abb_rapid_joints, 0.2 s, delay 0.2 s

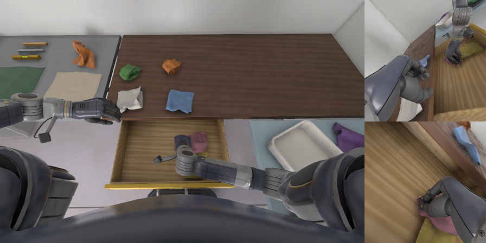R joints 55 18 -131 96 -23 -74 77, 309 15 694, 0 0 -100, 99 11 0, 0, tips 17 42 125, 22 49 125, 8 52 127, -13 47 121, -28 49 109. L joints 81 97 -132 94 -5 55 57, 360 270 893, 9 -38 -92, -21 90 -39, 24, tips 15 -27 124, 21 -66 125, 4 -67 125, -12 -67 121, -27 -68 109. Torso joints 571. Base. Head 0 63. Camera 95 2 1412, 45 0 -89, 0 -100 0
T_ROB_R: MoveAbsJ [54.9,18.1,-130.8,96.4,-22.5,-73.5,76.9], vmax, fine, tool0;
T_ROB_R: g_MoveTo 0.0;
T_ROB_R: Set_thumb [17.1,41.8,124.7];
T_ROB_R: Set_index [21.8,49.0,125.3];
T_ROB_R: Set_middle [8.1,51.7,126.7];
T_ROB_R: Set_ring [-12.6,47.1,121.4];
T_ROB_R: Set_little [-27.9,48.9,109.3];
T_ROB_L: MoveAbsJ [80.6,97.3,-131.8,94.0,-4.9,55.0,57.2], vmax, fine, tool0;
T_ROB_L: g_MoveTo 24.3;
T_ROB_L: Set_thumb [14.8,-26.9,124.3];
T_ROB_L: Set_index [21.3,-65.9,125.4];
T_ROB_L: Set_middle [4.0,-66.5,125.0];
T_ROB_L: Set_ring [-12.3,-67.0,121.4];
T_ROB_L: Set_little [-27.2,-68.4,108.7];
Set_torso [571.5];
Set_base [0.0,0.0,0.0];
Set_head [0.1,63.1];

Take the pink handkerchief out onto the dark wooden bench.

T_ROB_R: MoveAbsJ [55.1,19.0,-129.8,100.6,-21.1,-76.5,74.7], vmax, fine, tool0;
T_ROB_R: Set_thumb [20.9,82.0,101.2];
T_ROB_R: Set_index [18.3,27.3,114.0];
T_ROB_R: Set_middle [4.8,37.7,119.1];
T_ROB_R: Set_ring [-12.5,47.4,122.1];
T_ROB_R: Set_little [-27.7,49.6,109.3];
T_ROB_L: g_MoveTo 23.8;
T_ROB_L: Set_thumb [14.8,-26.2,124.0];
T_ROB_L: Set_ring [-12.2,-66.6,121.3];
T_ROB_L: Set_little [-27.3,-68.4,108.7];
Set_base [-0.2,0.0,0.0];
Set_head [0.0,63.1];
